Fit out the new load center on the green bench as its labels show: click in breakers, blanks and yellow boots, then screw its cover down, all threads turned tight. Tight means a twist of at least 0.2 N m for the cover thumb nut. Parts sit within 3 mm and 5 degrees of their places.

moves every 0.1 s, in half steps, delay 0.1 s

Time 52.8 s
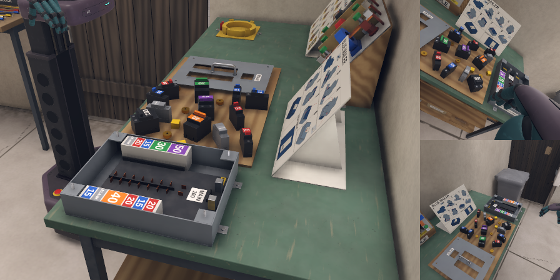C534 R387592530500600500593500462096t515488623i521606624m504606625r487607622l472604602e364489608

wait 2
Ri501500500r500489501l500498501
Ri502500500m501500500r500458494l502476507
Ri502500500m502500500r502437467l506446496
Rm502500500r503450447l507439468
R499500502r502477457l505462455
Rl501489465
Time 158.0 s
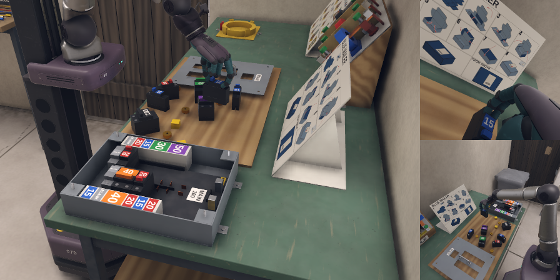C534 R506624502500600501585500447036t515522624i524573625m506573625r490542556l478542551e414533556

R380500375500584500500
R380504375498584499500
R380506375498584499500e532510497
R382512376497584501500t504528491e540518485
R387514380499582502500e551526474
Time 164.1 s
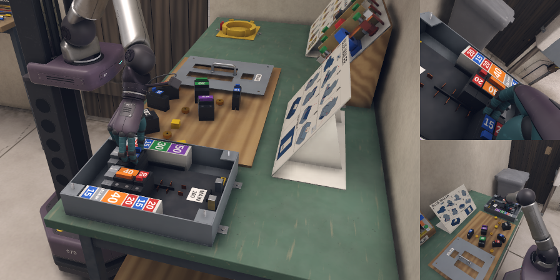C534 R456649451502600499472500404036t515520624i524571625m506571625r490543556l478542551e437547547

R501486498
R501484498
hold
hold
hold
hold
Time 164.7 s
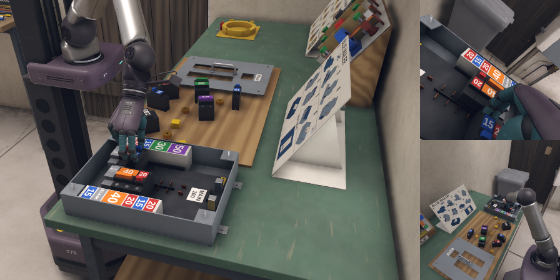C534 R457648450502600499472500404036t515520624i524571625m506571625r490543556l478542551e437547548

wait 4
R497500501
R497504501
R497508501
R498512499
R498512499
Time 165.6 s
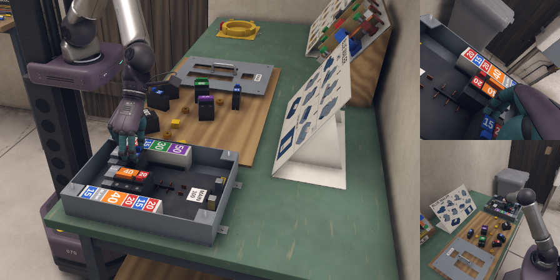C534 R457648450502600499472500404036t515520624i524571625m506571625r490543556l478542551e437547548

R498512499
R500516500
R500520500
R500524500
R500528500
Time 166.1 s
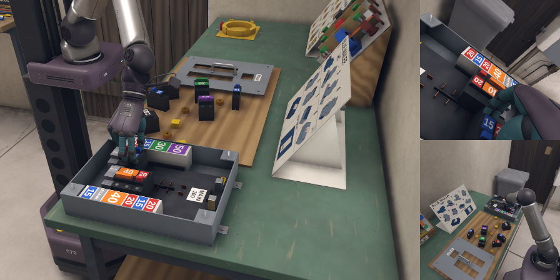C534 R456649450502600499472500404036t515520624i524571625m506571625r490543556l478542551e437547547

R500532500
R498536499
R498538499
R500544500
R500548500
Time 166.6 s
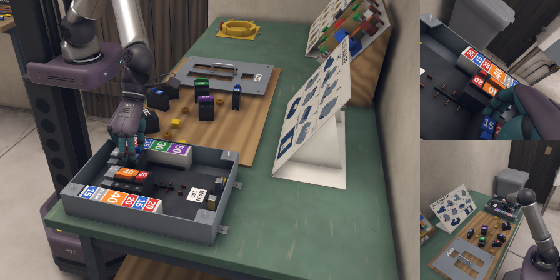C534 R456649450503600499472500404036t515519624i524570625m506570624r490543556l478542551e437548546

R502502496500500500500
R501502498501500503500
hold
hold
hold
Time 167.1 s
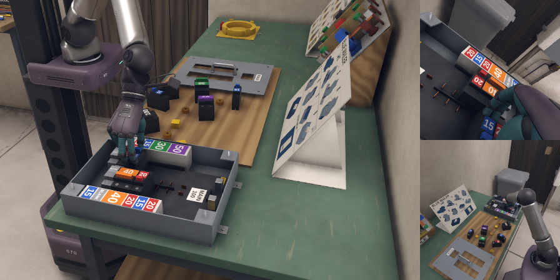C534 R456649450503600500472501404036t514518624i524569625m506569624r490543556l478542551e437548547

hold
R501494503497500501500
R501486503
hold
R500486500
hold
